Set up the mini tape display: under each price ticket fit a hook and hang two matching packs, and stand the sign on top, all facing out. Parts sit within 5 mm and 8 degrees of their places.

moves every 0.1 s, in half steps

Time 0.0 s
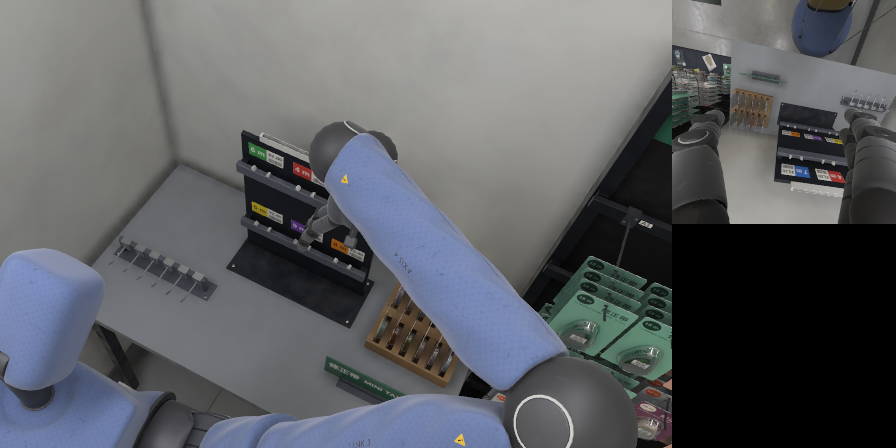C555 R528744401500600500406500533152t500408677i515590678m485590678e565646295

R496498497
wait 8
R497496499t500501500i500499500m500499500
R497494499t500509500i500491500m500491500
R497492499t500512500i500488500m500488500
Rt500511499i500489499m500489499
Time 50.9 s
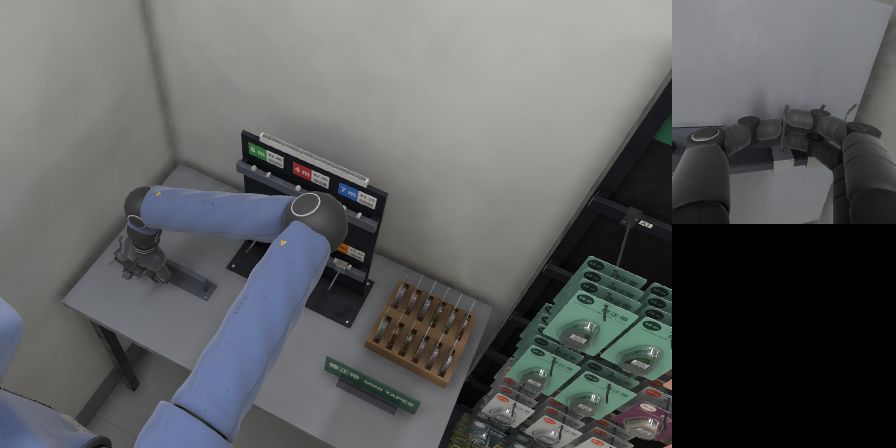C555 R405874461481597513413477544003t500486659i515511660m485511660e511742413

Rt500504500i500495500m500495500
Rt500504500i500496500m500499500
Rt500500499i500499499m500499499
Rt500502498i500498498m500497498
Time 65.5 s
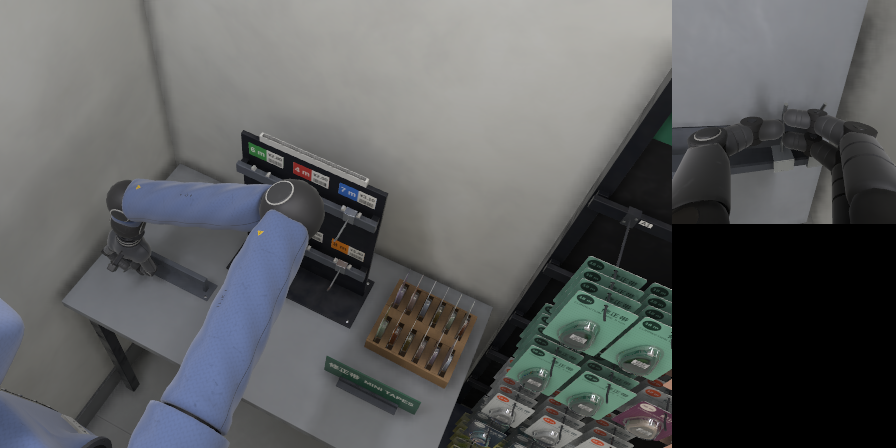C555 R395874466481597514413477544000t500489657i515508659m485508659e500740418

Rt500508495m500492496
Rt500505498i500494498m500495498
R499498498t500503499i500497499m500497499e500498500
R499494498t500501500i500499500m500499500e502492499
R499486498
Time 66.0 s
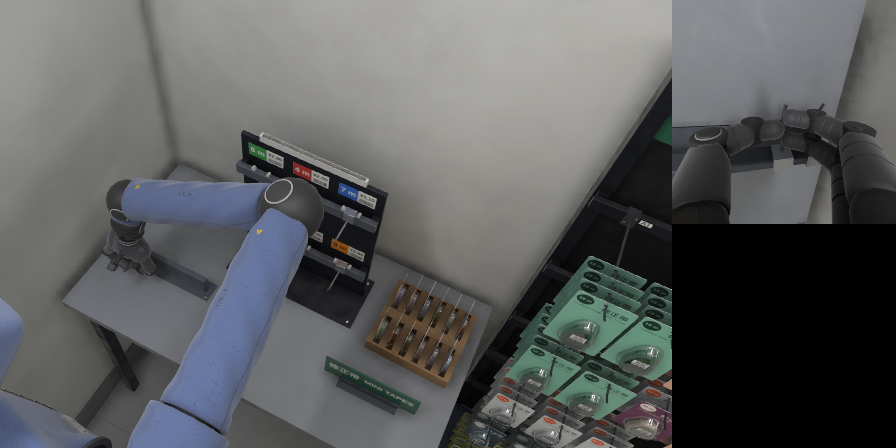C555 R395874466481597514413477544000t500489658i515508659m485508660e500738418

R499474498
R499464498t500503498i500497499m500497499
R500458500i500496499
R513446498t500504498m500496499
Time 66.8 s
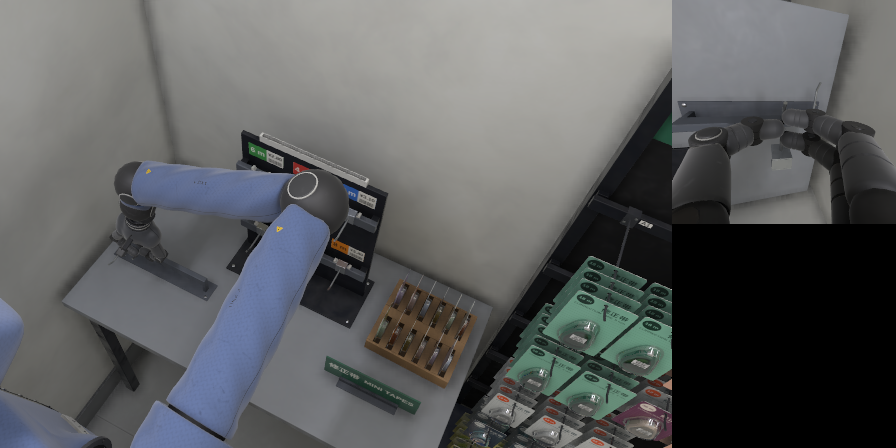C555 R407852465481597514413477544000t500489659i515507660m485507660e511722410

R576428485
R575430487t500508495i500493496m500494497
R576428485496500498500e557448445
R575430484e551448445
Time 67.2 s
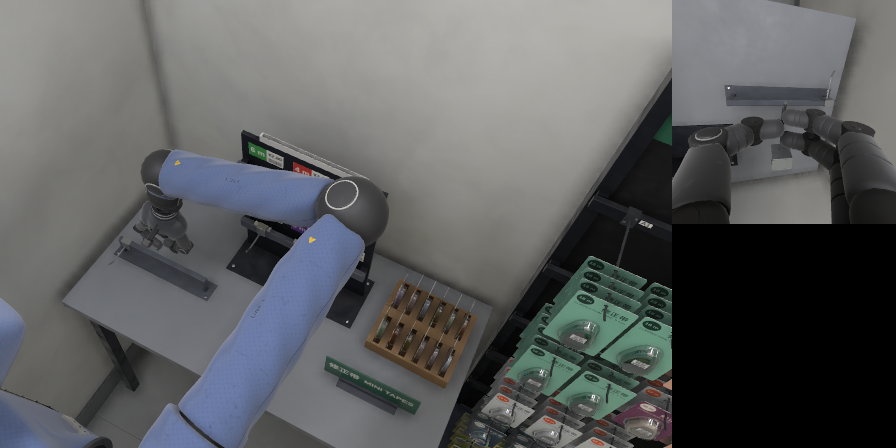C555 R424836462482597513413478544000t500489659i515507660m485507660e525711398

R575430484t500509494i500492496m500493496
R576430485499500498500
R578432484t500510493i500492495m500492496
R579434486e545458434
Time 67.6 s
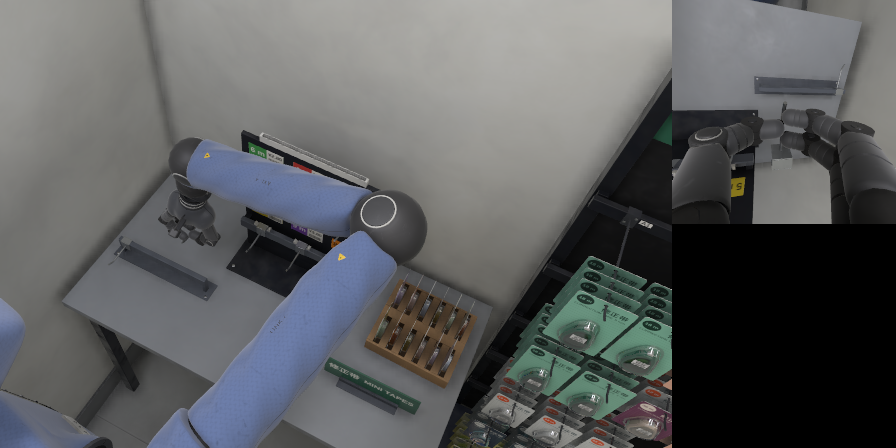C555 R442821458482598513413478544000t500489659i515507660m485507660e538701383

R581432485498500497500e543458433
R580432483e541466435
R578434487e539474436
R580434487e535472434
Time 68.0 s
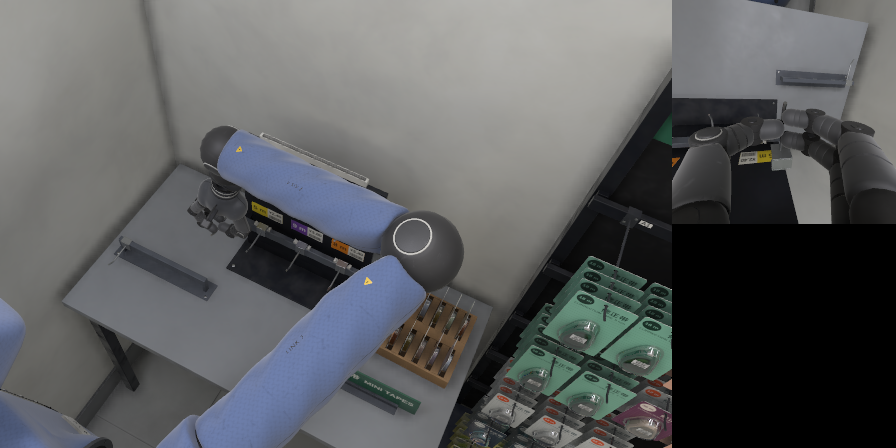C555 R461806455483598513412479544000t500489659i515507660m485507660e547693368

R580438487e531472437
R582436489
R584436492498500497500
R584438492
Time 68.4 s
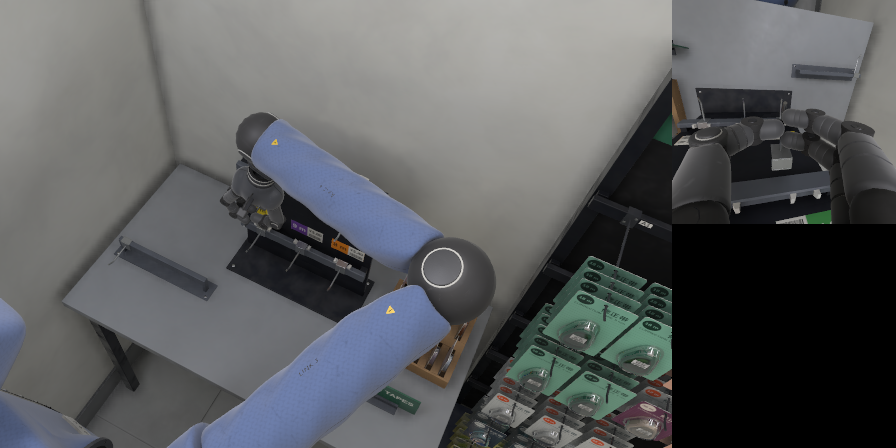C555 R480793453484598512412480544000t500489659i515507660m485507660e554687353

R581440495e515478449
R576448498e511480457
R564460502500502497500e507488472
R543484511e502498493
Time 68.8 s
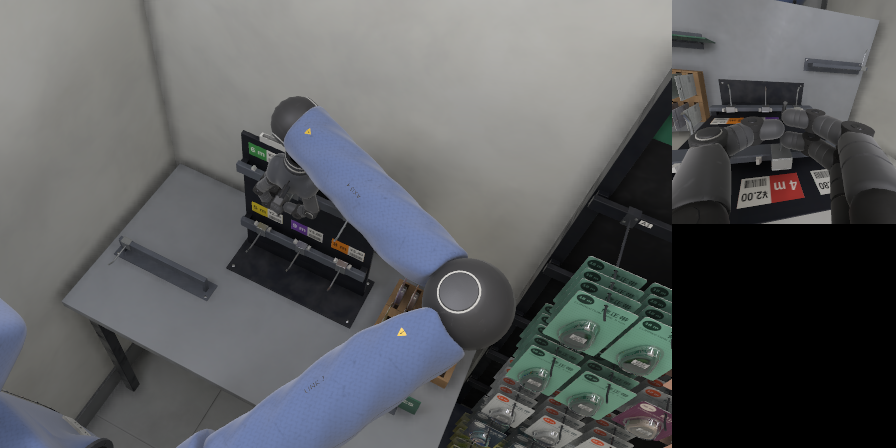C555 R497782452484598512412481544000t500489659i515507660m485507660e557683343

R522508516
R508512514
R502506509
R498500501
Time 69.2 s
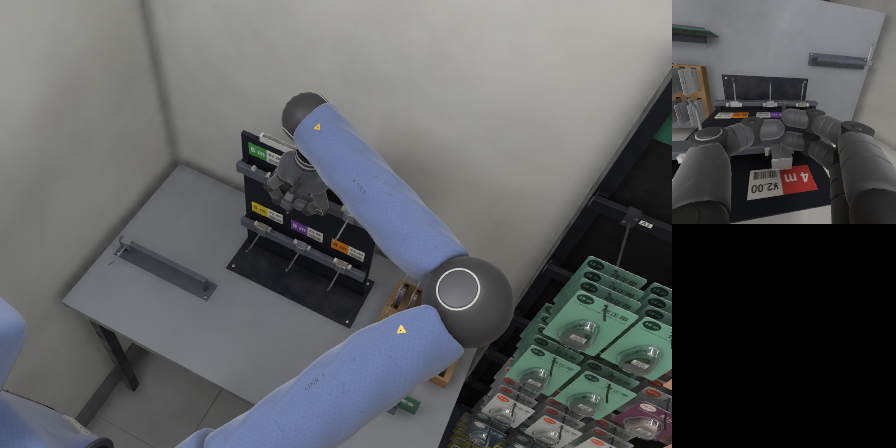C555 R501784455485598512412481545000t500489659i515507660m485507660e557684345

hold
hold
hold
hold
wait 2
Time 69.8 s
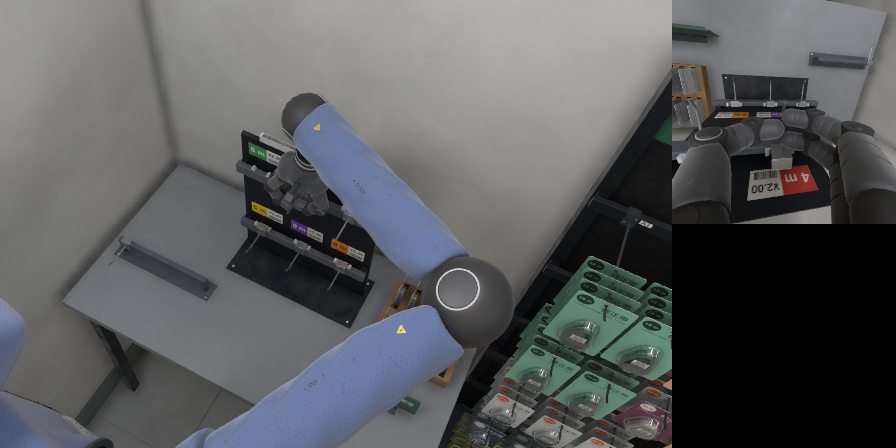C555 R501784455485598512412481545000t500489659i515507660m485507660e557684345

hold
R494496499
hold
hold
hold
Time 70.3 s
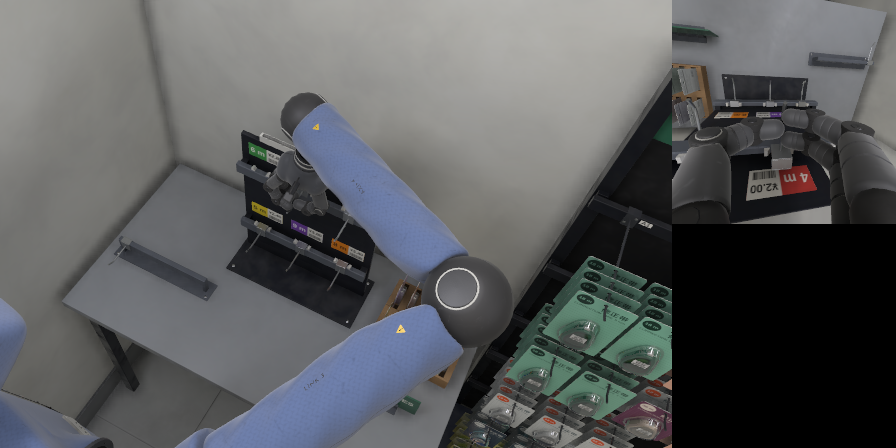C555 R501784455485598512412481545000t500489659i515507660m485507660e557684345

R498506504
R498512507501500502500
R497512510
R500510510
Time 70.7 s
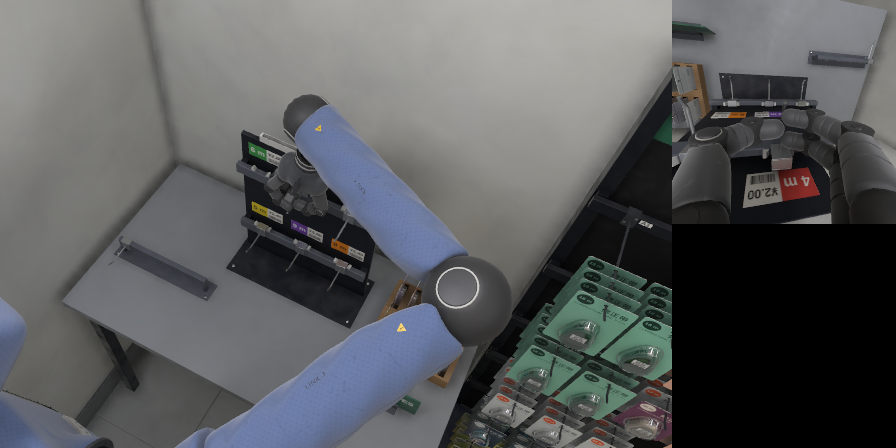C555 R501787457484598512413481544000t500489659i515507660m485507660e557685346

R500512507
R500512503
R498512501
R498516501
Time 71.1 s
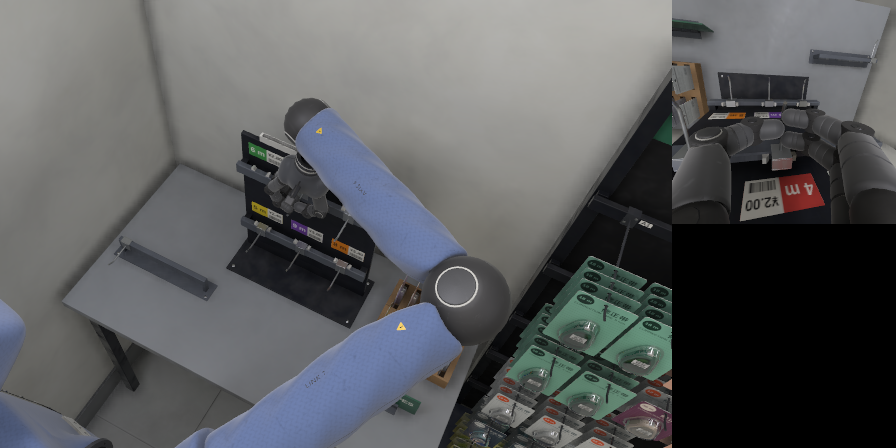C555 R501790458484598512413481544000t500489659i515507660m485507660e558687347

R498516501
R497514500t500508494i500493496m500494497
Rt500503498i500498499m500498499
Rt500499500i500501500m500501500
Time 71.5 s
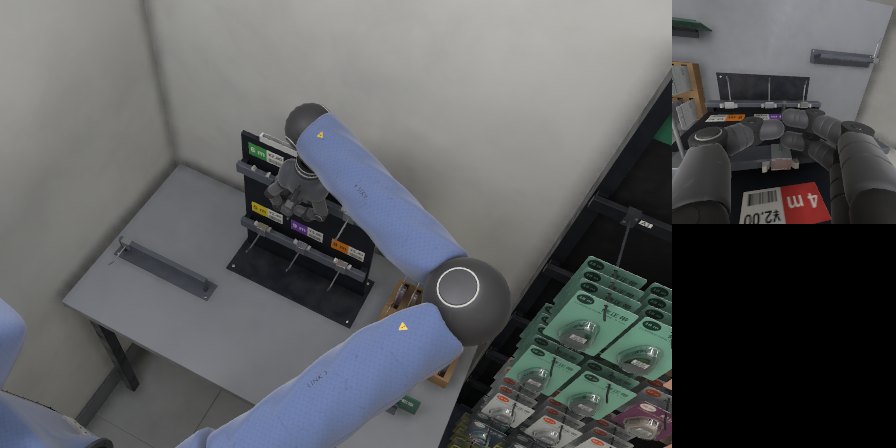C555 R501793458484598512413480544000t500488659i515507660m485507660e559689348

R497498500t500498500i500502500m500502500
Rt500496500i500504500m500504500
Rt500495500i500505500m500505500
Rt500490500i500512500m500512500
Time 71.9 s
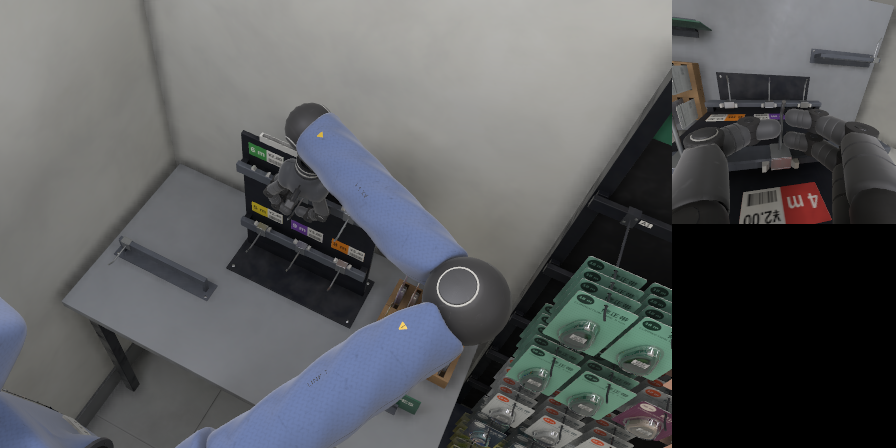C555 R501793458484598512413481544005t500484659i515511660m485511660e559689348

Rt500493500i500510500m500510500
Rt500496500
hold
hold
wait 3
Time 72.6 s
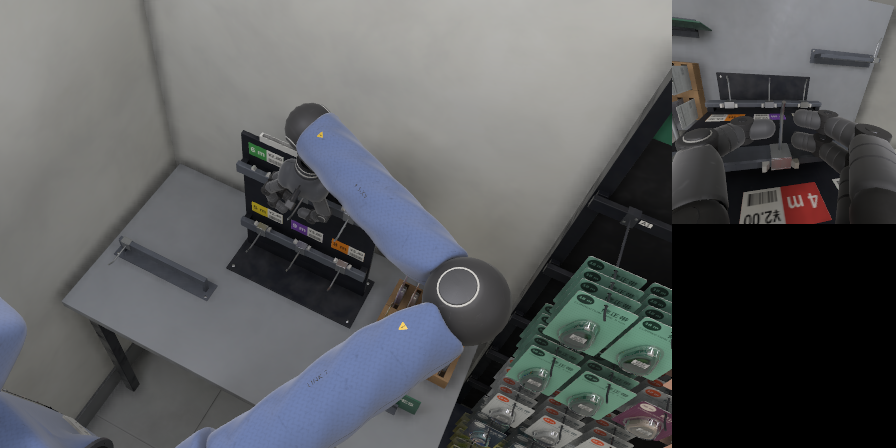C555 R501793458484598512413481544020t500478659i515520660m485520660e559689348

R497484492e498492494
R492468483e498484484
R473460478e498484487
R448464481e493486498
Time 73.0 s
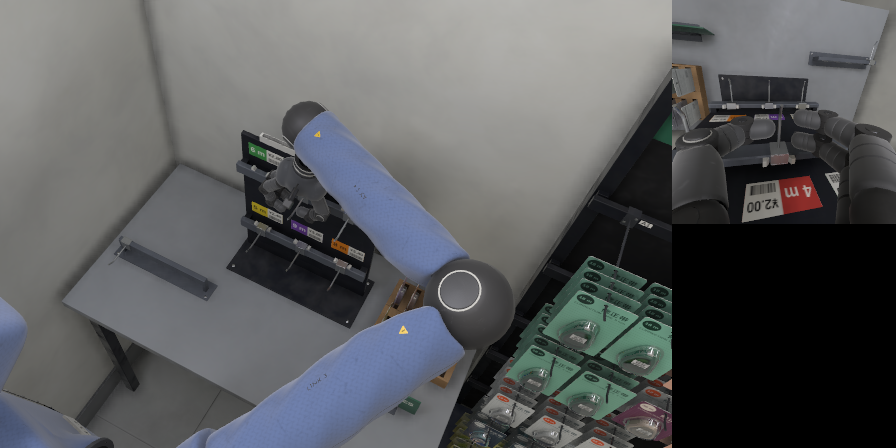C555 R499788455484598513413480544020t500478659i515520660m485520660e558686345

R421484491e486492521
R403508500e478500541
R398526506500500503500e477510552
R400536510e476518555
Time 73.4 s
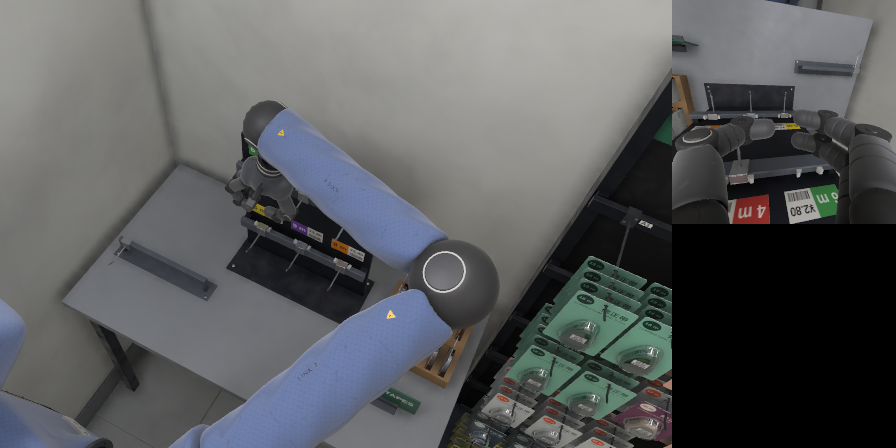C555 R480789454484598512413480545020t500478659i515520660m485520660e553684353

R403544510e472524563
R408548511e472526563
R408550514e469528566
R411552514e466532565
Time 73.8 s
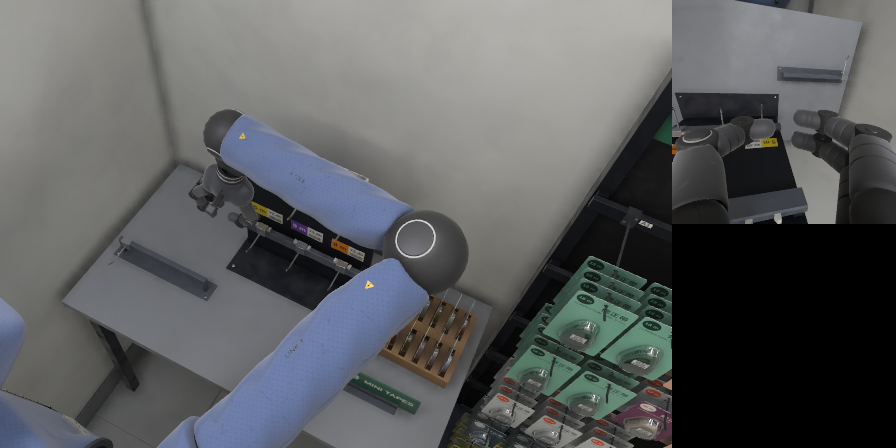C555 R460800457484598512413480545020t500478659i515520660m485520660e545689368

R412556513e465538566
R412558513501498502500e462538566
R412558516e459538565
R416558515e455540563
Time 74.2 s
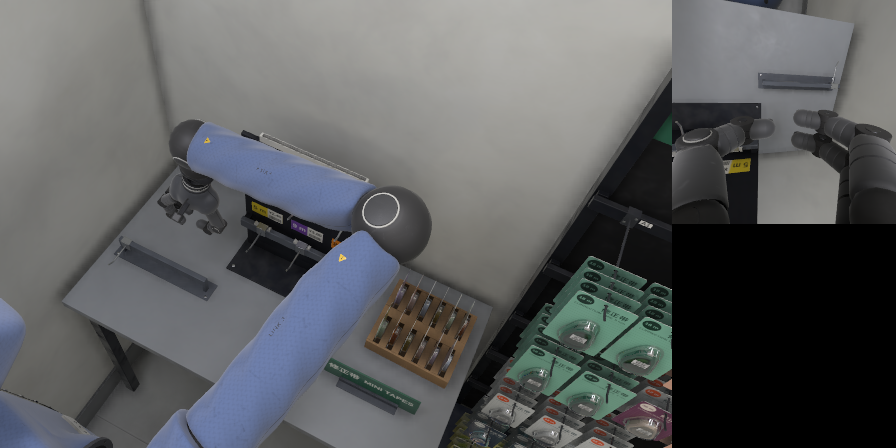C555 R441813461483598512413479544020t500478659i515520660m485520660e535695383

R416562515e451542564
R418562517503500500500e451544561
R419564515e450548560
R418564514e446550558
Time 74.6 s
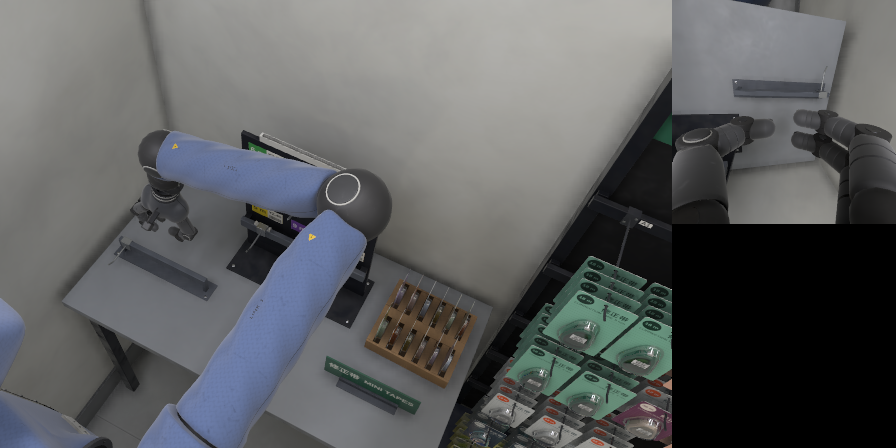C555 R422827464483598512413479544020t500478659i515520660m485520660e522704398

R419564515501500502500e445548553
R419566515
R422566516503500500500
R421568514
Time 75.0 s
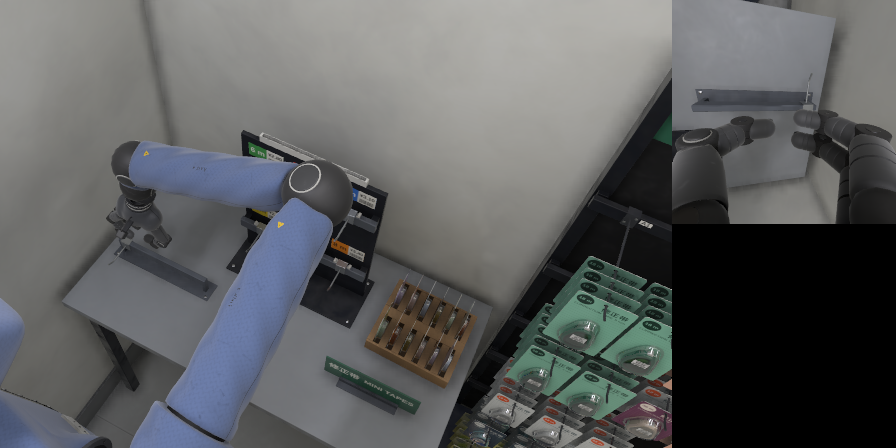C555 R405842468482598513413478544020t500478659i515520660m485520660e508715410

R422568513e438558544
R427566512501500502500e439554538
R433564510e442552533
R446558508
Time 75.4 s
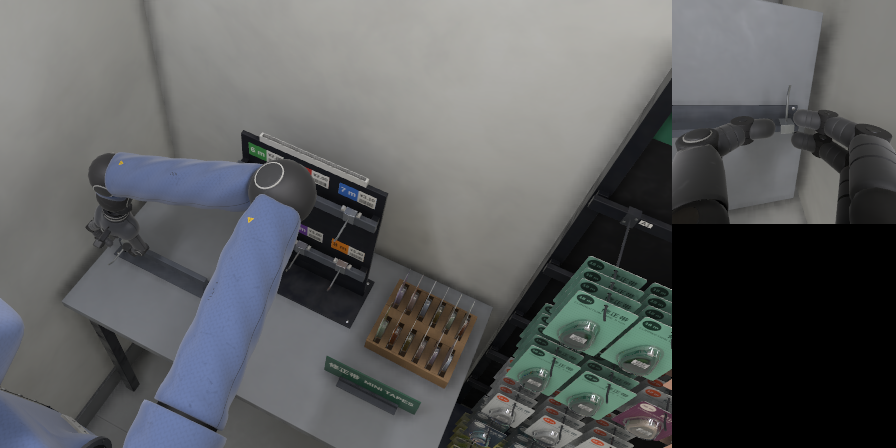C555 R389857471482598512413478544020t500478659i515520660m485520660e494727418

R471544504503500500500
R488534501
R496520498
R499510498
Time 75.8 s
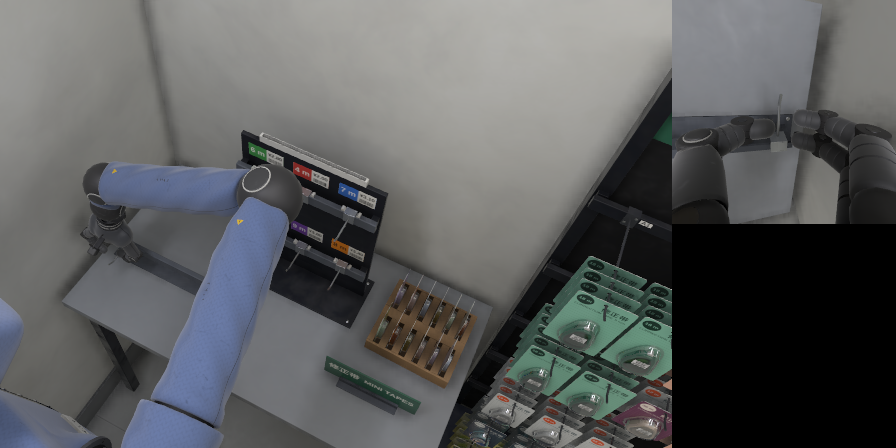C555 R385865472481597513413478544020t500478659i515520660m485520660e490733421

hold
R500500497
hold
hold
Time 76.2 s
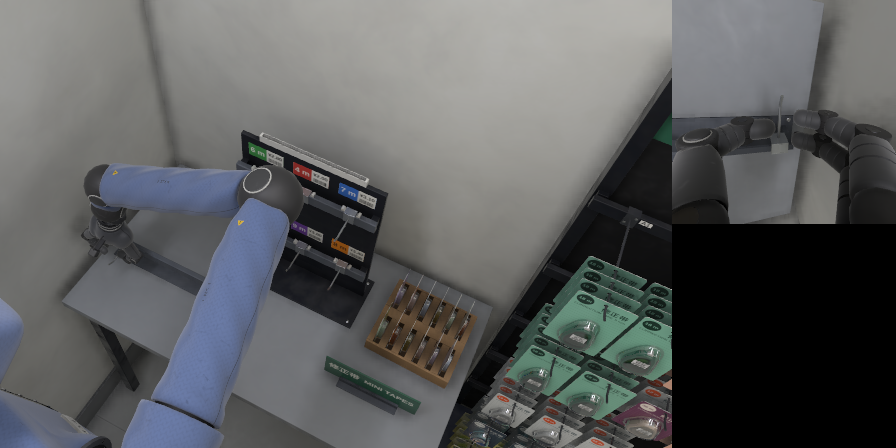C555 R385866471481597514413477544020t500478659i515520660m485520660e490734421

hold
hold
hold
R500498500
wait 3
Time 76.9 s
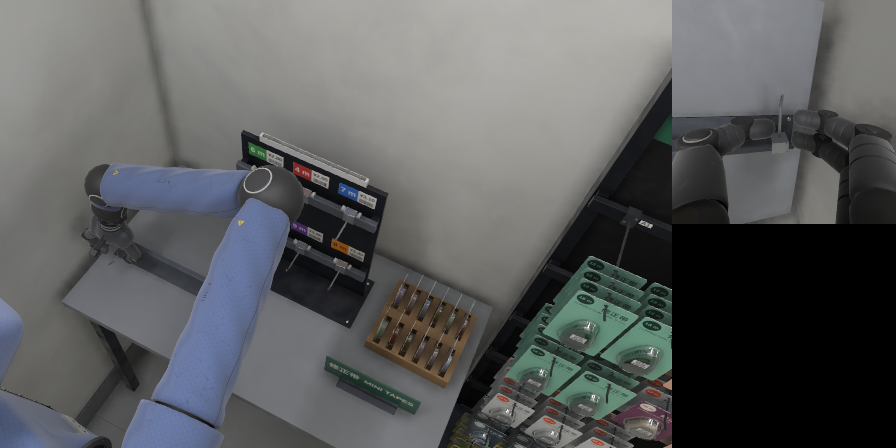C555 R385866472481597513413477544020t500478659i515520660m485520660e490734421

R499510498
R499520498
R497524500e495516504
R497524500e495518504
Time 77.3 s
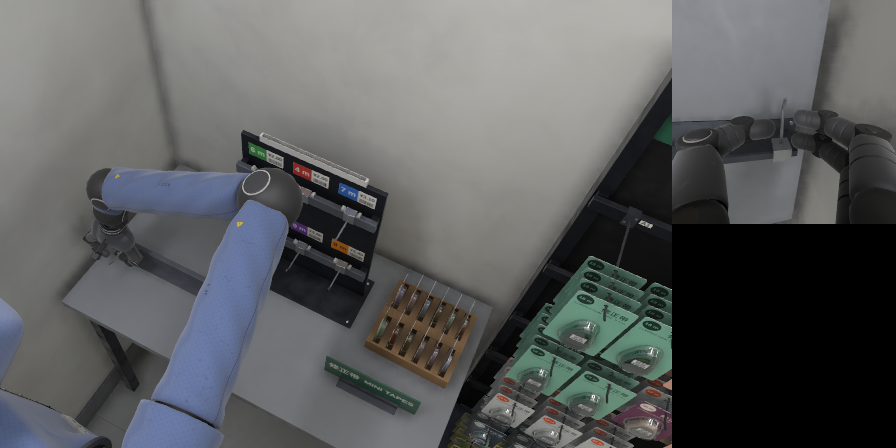C555 R385871472482597513413477544020t500478659i515520660m485520660e490736421

R497520500e497516502
R499518498
R499508498
hold
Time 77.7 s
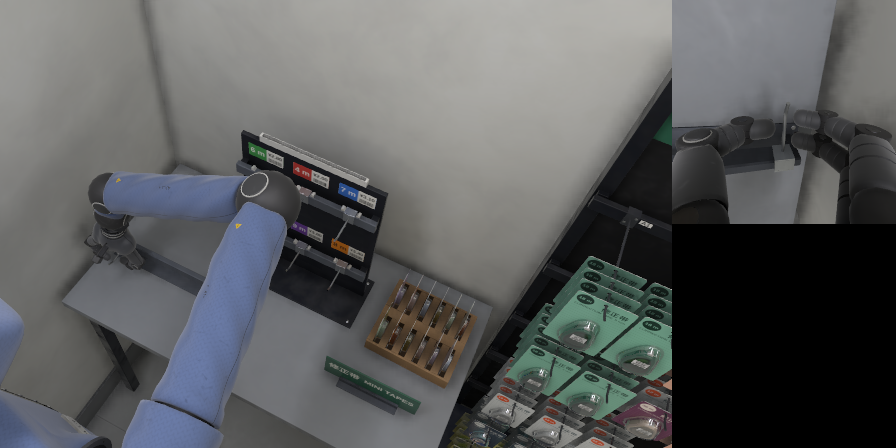C555 R385874471481597513413477544020t500478659i515520660m485520660e489739422

hold
Rt500506500i500495500m500495500
hold
Rt500505500i500495500m500495500
Rt500504500i500495500m500495500
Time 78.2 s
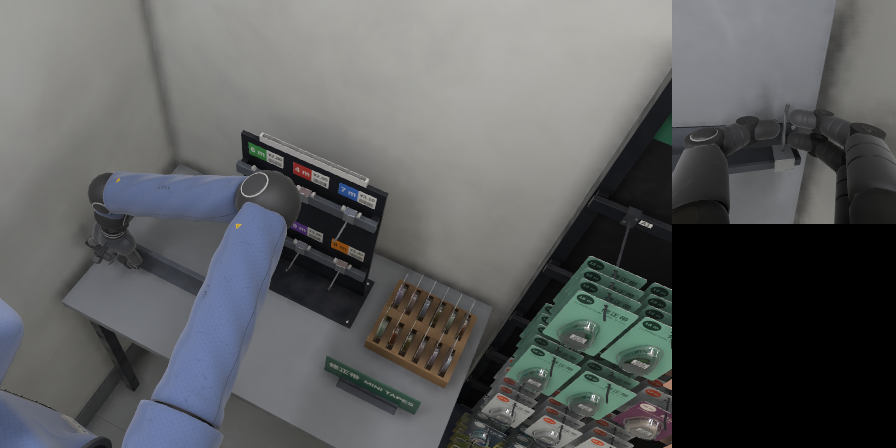C555 R385874471481597513413477544009t500484659i515515660m485515660e489739422

Ri500495500m500495500
Rt500503500i500495500m500495500
Rt500504500i500495500m500495500
Rt500504500i500495500m500495500
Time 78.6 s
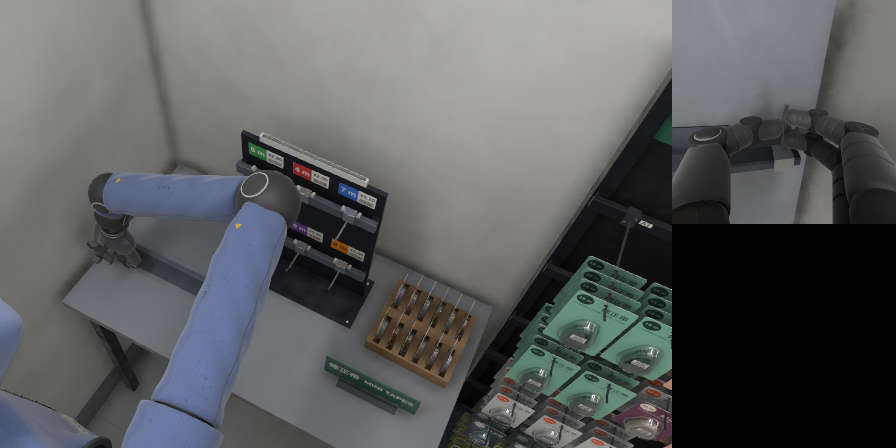C555 R385874471481597513413477544000t500488659i515510661m485510661e489739422

Rt500504500i500500499m500500499
Rt500501498i500498498m500498498
Rt500501498i500497498m500497498
Rt500502498i500496499m500496499
R499500498
R499498498
R499496498
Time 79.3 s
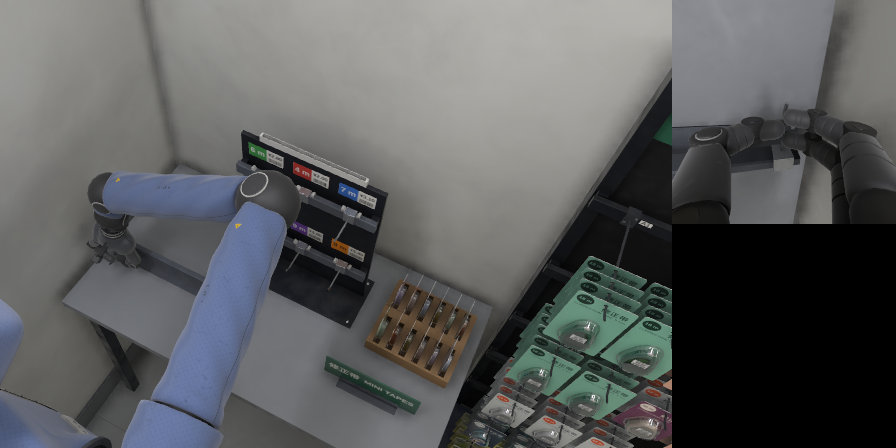C555 R385874471481597513413477544000t500489658i515509660m485509660e489739422

R499490498
R499480498
R499468498t500504498i500497498m500497498
R497462500
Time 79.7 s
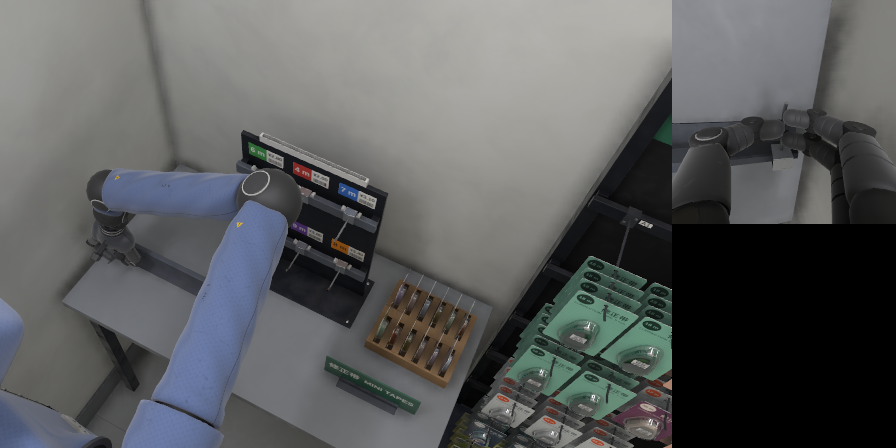C555 R385871471482597513413477544000t500489659i515508660m485508660e490736421

R506450498
R522436496t500505497i500496498m500496498e526456485
R541426495e540446477
R556422495t500506496i500495497m500495497e550444470
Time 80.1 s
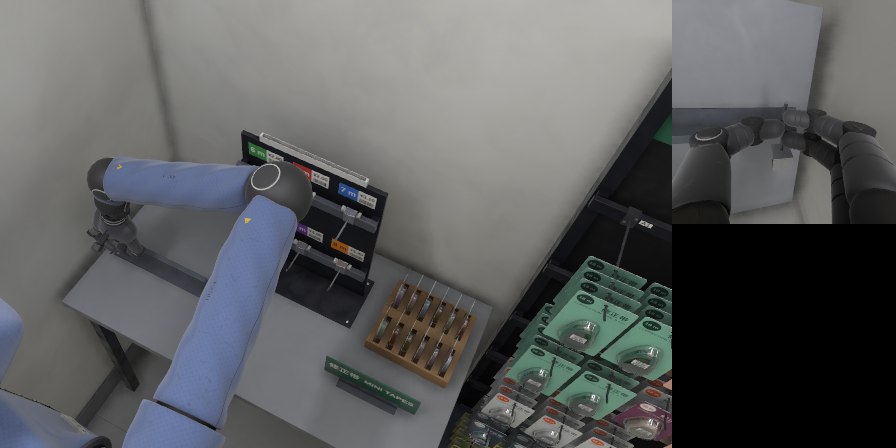C555 R390857471482597514413477544000t500489659i515508660m485508660e495727418

R567422493497500500500e558446464
R571420492e560446460
R571422492499500498500t500507496i500494497m500494497
R569424489
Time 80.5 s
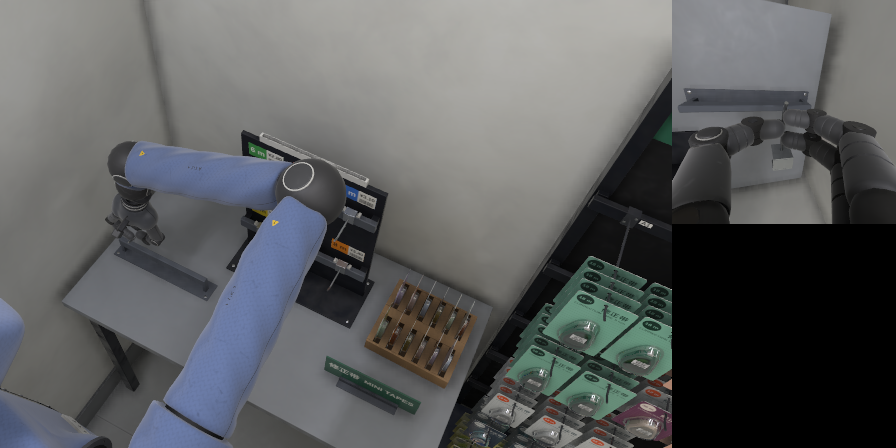C555 R406840469482597513413478544000t500489658i515508660m485508660e509714409

R572422489t500508495i500493496m500493496
R572422489498500497500e550446450
R573424491t500510494i500492496m500492496e545446449
R571424492e549454446
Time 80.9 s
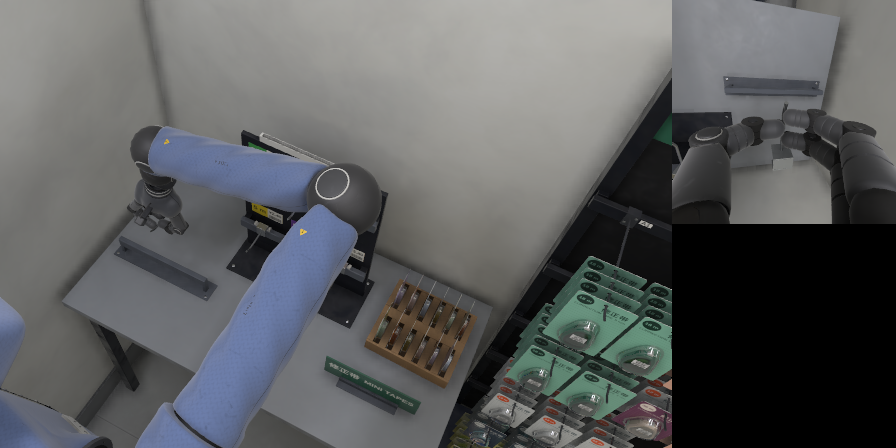C555 R422823467483598513413479544000t500489659i515508660m485508660e521702397

R573426491e548458444
R574428489t500510493i500491495m500491495
R574428489
R574428492
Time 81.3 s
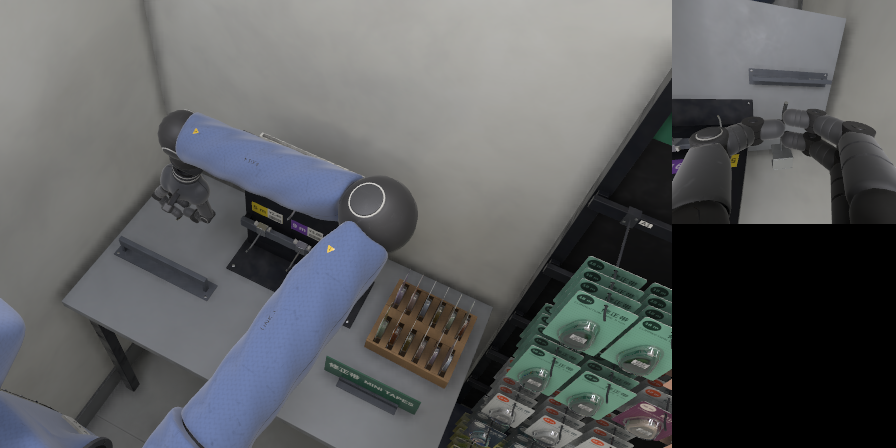C555 R440807465483598513413479544000t500489659i515508660m485508660e533693384

R575428494498500497500e532462446
R575430494e528462447
R578430497e527468445
R579434499e525474449
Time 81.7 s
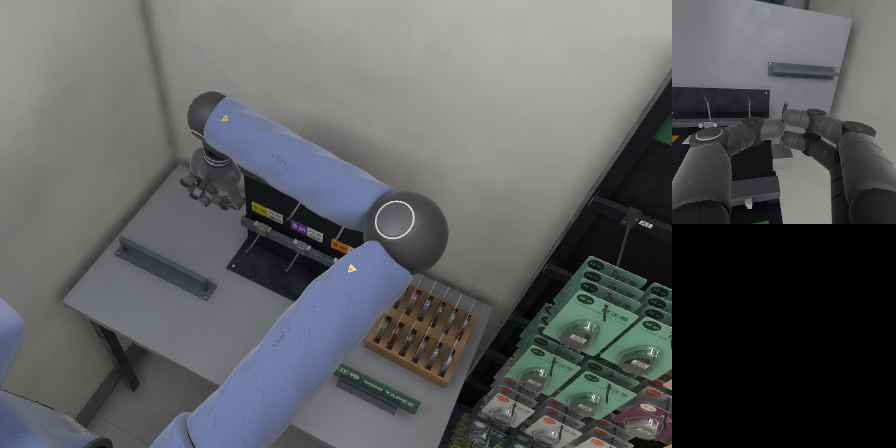C555 R458792464484598512412480544000t500489659i515508660m485508660e540685370

R575440504499502498500e519476456
R569448506
R550470510
R530496517
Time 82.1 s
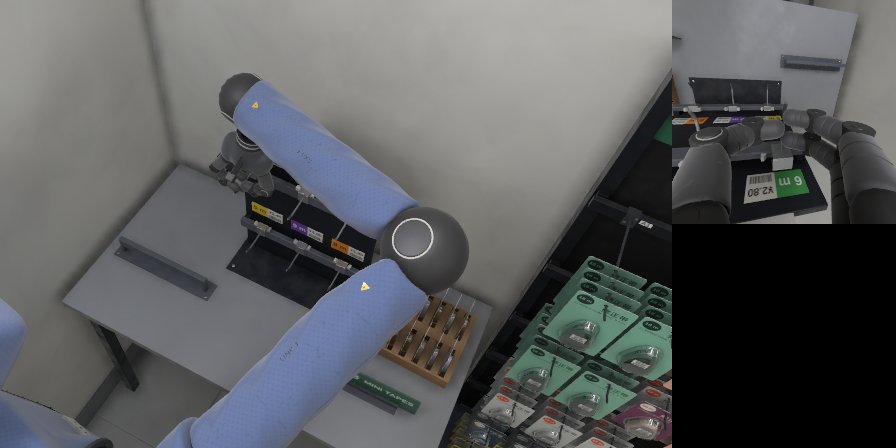C555 R473782465484598512413480544000t500489659i515508660m485508660e544681362

R513512518
R504510512
hold
R497498500
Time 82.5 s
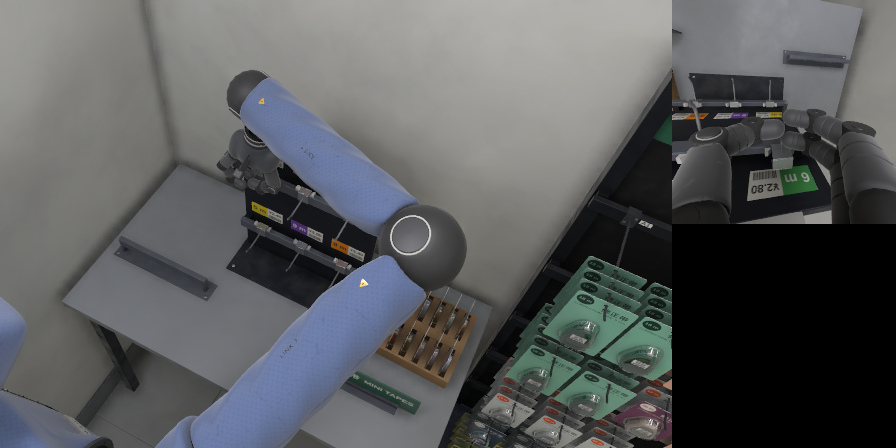C555 R476784468484598512413481545000t500489659i515508660m485508660e544682364

hold
R497498500
hold
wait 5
R494496499
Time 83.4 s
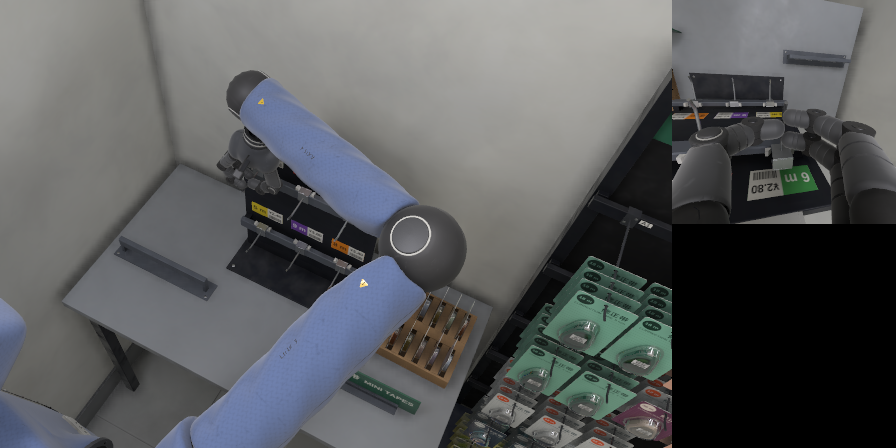C555 R476784468484598512413481545000t500489659i515508660m485508660e544682364

hold
hold
hold
R500506503501500502500
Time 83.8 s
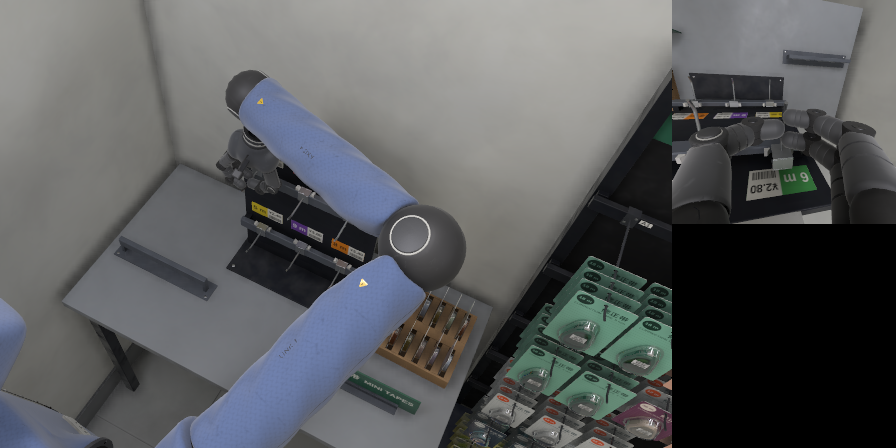C555 R475784469484598512413481545000t500489659i515508660m485508660e543682364

R500514507501498504500
R499514508
R499512508500500503500
R498510507
